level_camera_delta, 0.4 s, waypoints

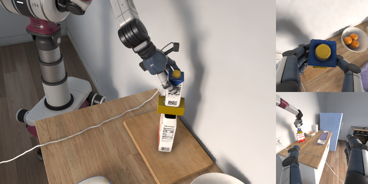R -602 477 943, 69 7 -72, -71 -10 -69, 126, tips 0 -75 145, 23 74 147, 0 74 147, -23 74 147. L 153 572 720, 64 77 -6, -10 0 -99, 48, tips 0 33 144, 23 -32 147, 0 -33 147, -23 -33 147. Camera 1812, 3 65 76, 100 -5 0

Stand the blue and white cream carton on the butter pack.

R500500500 L500501500500500500505t500503500i500497500m500497500r500497500
